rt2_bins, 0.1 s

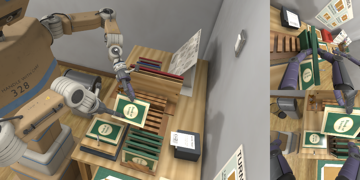R 406 21 245, -3 54 -84, 100 5 -1, 126, tips 0 -97 131, 0 97 132. L 504 137 243, 63 -62 -47, -12 -68 73, 6, tips 0 11 144, 0 -12 146. Base. Camera 680 -473 914, -19 69 -69, 94 32 6

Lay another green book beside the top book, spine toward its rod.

0 128 128 134 146 128 127 0 128 128 128 128 128 128 114 133 126 105 128 128 255 128 128 128 128 128 128 128 128 128
